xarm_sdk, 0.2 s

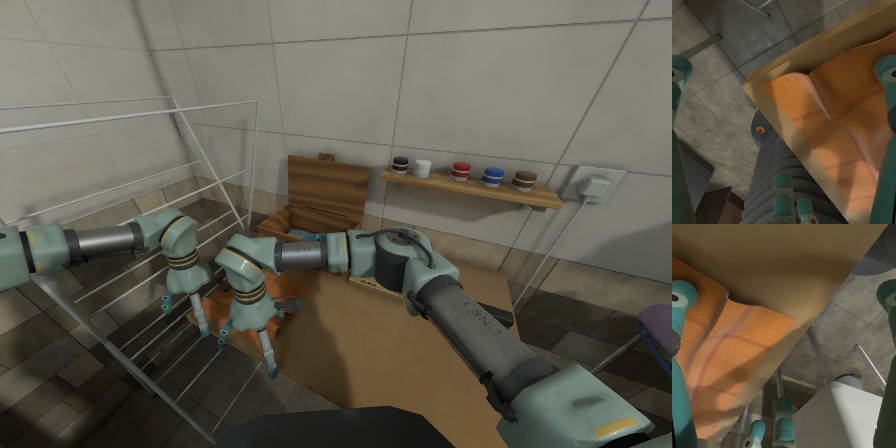R 406 157 22, -9 5 -100, -88 47 10, 142, tips 0 -79 148, 71 41 146, -71 41 146. L 506 334 22, -9 5 -99, 88 -47 -10, 142, tips 0 81 147, 71 -41 146, -71 -41 147. Base. Head -3 33. Camera 111 -2 534, 83 -5 -55, -6 -100 0
right.set_servo_cartesian([406.3, 157.2, 22.4, 174.3, 0.2, -118.1])
right.set_gripper_position(850)
right.move_thumb(0.0, -79.2, 147.6)
right.move_index(71.1, 41.3, 146.0)
right.move_middle(-71.4, 41.1, 146.4)
left.set_servo_cartesian([505.7, 334.1, 22.3, -174.0, 0.0, 61.7])
left.set_gripper_position(850)
left.move_thumb(0.0, 81.5, 147.1)
left.move_index(70.7, -40.7, 146.5)
left.move_middle(-71.2, -41.2, 146.6)
base.move(0.0, 0.0, 0.0)
head.move(-3.3, 33.2)

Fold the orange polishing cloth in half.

right.set_servo_cartesian([410.9, 154.0, 18.0, 173.3, 0.1, -118.2])
right.move_thumb(0.0, -86.4, 144.9)
right.move_index(71.0, 41.4, 146.1)
right.move_middle(-70.9, 41.0, 146.1)
left.set_servo_cartesian([509.5, 332.9, 18.6, -173.0, 0.0, 61.6])
left.set_gripper_position(847)
left.move_thumb(0.0, 87.5, 144.1)
left.move_index(70.5, -40.7, 146.7)
left.move_middle(-71.1, -40.9, 146.6)
